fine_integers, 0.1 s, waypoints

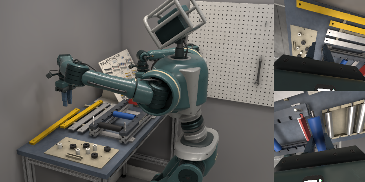R 341 -344 928, -1 -1 -100, 0 -100 1, 31. L 538 127 986, 0 1 -100, -1 -100 -1, 26. Base. Camera -354 1345 1586, 37 -86 -34, -92 -40 1
34050,-34375,92774,31365,4,-95,3083,53847,12706,98646,-31340,148,-43,2636,0,0,0

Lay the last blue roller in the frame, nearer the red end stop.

34199,-26612,94109,31410,13,-52,0,53836,12711,98675,-31357,146,-168,2636,-13,-11,1
